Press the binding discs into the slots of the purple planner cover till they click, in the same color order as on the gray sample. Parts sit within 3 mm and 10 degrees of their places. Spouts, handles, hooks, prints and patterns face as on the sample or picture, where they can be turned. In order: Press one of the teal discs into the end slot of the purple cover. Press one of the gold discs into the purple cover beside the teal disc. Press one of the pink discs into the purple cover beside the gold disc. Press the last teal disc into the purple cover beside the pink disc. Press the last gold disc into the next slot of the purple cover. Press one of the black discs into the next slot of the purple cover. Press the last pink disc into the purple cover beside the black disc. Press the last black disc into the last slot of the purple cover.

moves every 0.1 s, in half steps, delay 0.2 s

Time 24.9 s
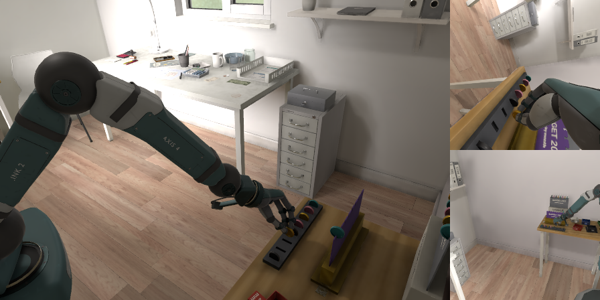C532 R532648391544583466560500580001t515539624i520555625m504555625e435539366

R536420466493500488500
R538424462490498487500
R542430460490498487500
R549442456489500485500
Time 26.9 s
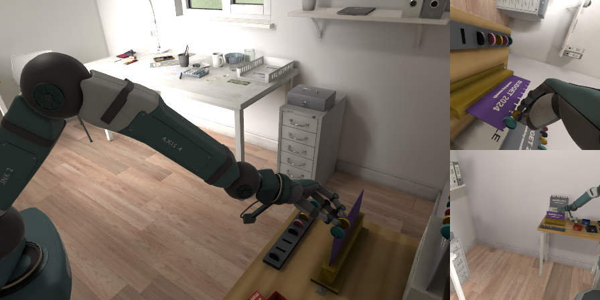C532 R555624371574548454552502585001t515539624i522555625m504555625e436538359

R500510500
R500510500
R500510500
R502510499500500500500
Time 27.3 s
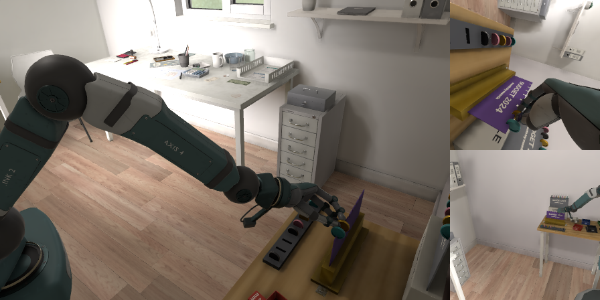C532 R555626371574548454552502585001t515539624i522555625m504555625e436539359

R502512499
R502512499
Rt503512496
hold
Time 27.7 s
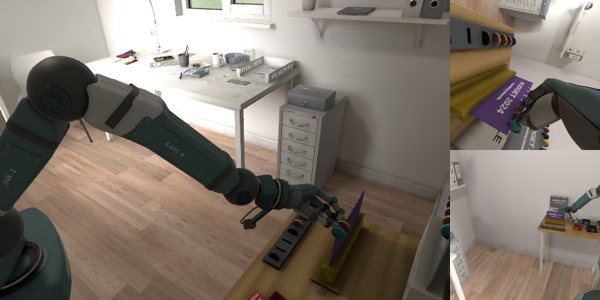C532 R555627371575548454552502585001t514539624i521555625m504555625e437539359

hold
R502506499t501506498i499496499m500498499
R500502500500500500500t499500500i500499500m500499500
R501500502t500498500i500502500m500502500
Rt500498500m500502500
R503500501501500502500
R499498503
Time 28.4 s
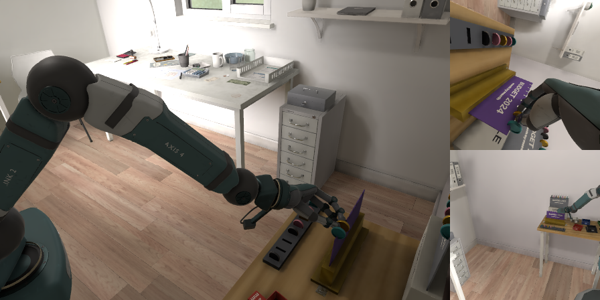C532 R555627371575547454552501585004t514537624i521556625m504556625e437539359

R493498508503500505500
R484496516507500508500t500497500i500502500m500502500
R479494523513504515500
R476494532519508526500
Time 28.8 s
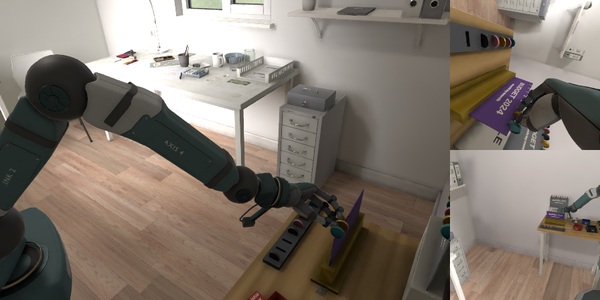C532 R554626372573550454552501585006t514536624i521557625m504557625e436539359

R478498538521508529500i500502500m500502500
R477504545521510529500t501499500m500502500
R481510556519510530500
R483518564518508529500
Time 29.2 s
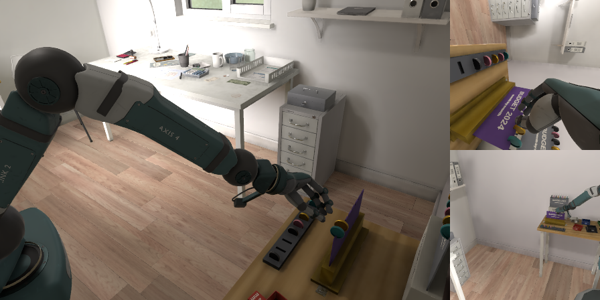C532 R548627379561568459556499583010t514534624i521559625m504559625e433536360

R485530571515506523500
R486540572512502516500
R488546569509500511500t501500501
R487554558508500509500
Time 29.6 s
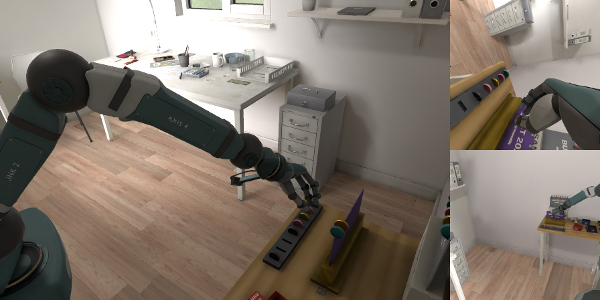C532 R544632393544583466561500580012t515533624i521560625m504561625e434538365

R488558539506500506500
R489560525502500503500
R492558511501500502500
R494552506
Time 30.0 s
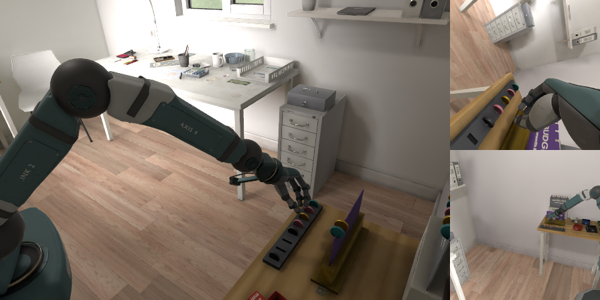C532 R542644403540587470561500580012t515533625i521560625m504561625e439543370

R496542505
R497534504500500500500
R498528501
R500520500
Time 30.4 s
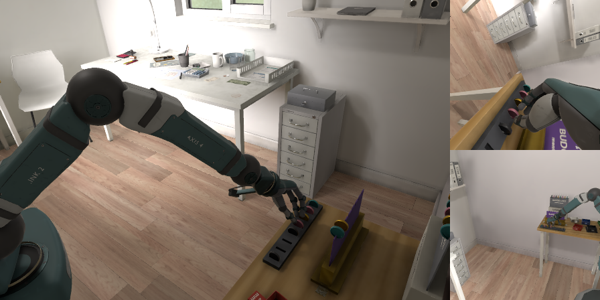C532 R541654404539587470560500580012t515533625i521560625m504561625e443548372

R500510500
hold
hold
Rt500506500i500497501m500495500
